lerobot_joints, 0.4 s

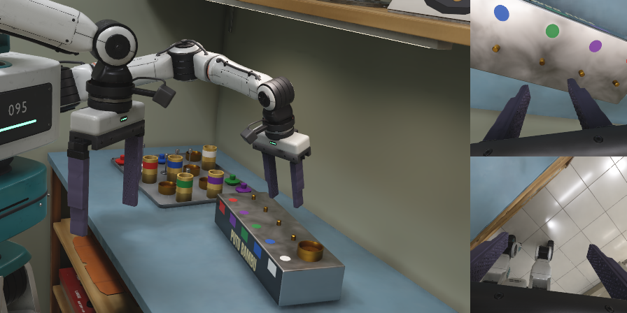R joints 149 19 -135 98 -36 74 -133, 424 -121 261, 0 0 -100, 0 -100 0, 128. L joints 111 49 -113 80 88 -88 -81, 559 409 149, 11 28 -95, -94 35 -1, 61. Torso joints 375. Base. Camera 911 -870 637, -34 89 -29, 92 38 9
{"right_j1.pos": 148.9, "right_j2.pos": 18.8, "right_j3.pos": -135.3, "right_j4.pos": 97.7, "right_j5.pos": -35.5, "right_j6.pos": 73.7, "right_j7.pos": -133.0, "right_grip.pos": 100, "left_j1.pos": 111.5, "left_j2.pos": 48.5, "left_j3.pos": -113.4, "left_j4.pos": 80.2, "left_j5.pos": 87.6, "left_j6.pos": -87.9, "left_j7.pos": -81.4, "left_grip.pos": 48, "t1.pos": 375.3, "forward.pos": 0.0, "left.pos": 0.0, "turn_left.pos": 0.0}

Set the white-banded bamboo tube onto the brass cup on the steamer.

{"right_j1.pos": 149.0, "right_j2.pos": 18.7, "right_j3.pos": -135.3, "right_j4.pos": 97.6, "right_j5.pos": -35.5, "right_j6.pos": 73.8, "right_j7.pos": -132.9, "right_grip.pos": 100, "left_j1.pos": 115.6, "left_j2.pos": 64.5, "left_j3.pos": -115.4, "left_j4.pos": 90.0, "left_j5.pos": 83.5, "left_j6.pos": -89.8, "left_j7.pos": -84.8, "left_grip.pos": 48, "t1.pos": 374.3, "forward.pos": 0.0, "left.pos": 0.0, "turn_left.pos": 0.0}
